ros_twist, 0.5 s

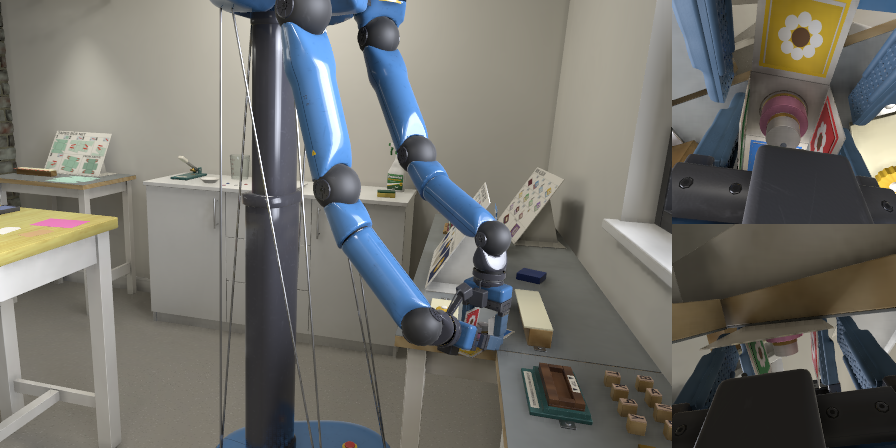R 462 -104 840, 30 88 -37, -94 33 0, 94. L 476 -73 832, 0 0 -100, -94 33 0, 66. Base. Camera 619 -1194 1318, -41 89 -22, 90 42 4

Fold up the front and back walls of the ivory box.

right_twist: {linear: {x: -0.034, y: -0.097, z: 0.011}, angular: {x: 0.00, y: 0.00, z: 0.00}}
right_gripper: {position: 0.094}
left_twist: {linear: {x: 0.000, y: -0.001, z: 0.019}, angular: {x: 0.00, y: 0.00, z: 0.00}}
left_gripper: {position: 0.065}
cmd_vel: {linear: {x: 0.000, y: 0.000}, angular: {z: 0.000}}
